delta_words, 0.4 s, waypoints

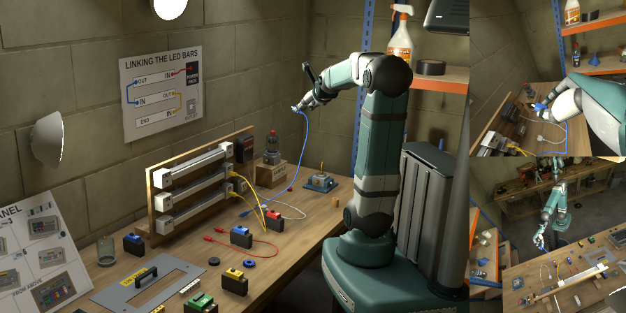R 215 403 1603, -65 61 46, 66 15 73, 3, tips 16 33 125, 17 57 126, 7 45 62. Base. Camera 822, 0 33 94, 100 0 0

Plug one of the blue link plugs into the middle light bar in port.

R left 2 up 66 away 18 tipaway 3 cw 1 tipleft 2 close 3t501510498i501491497m500500500 B500500500
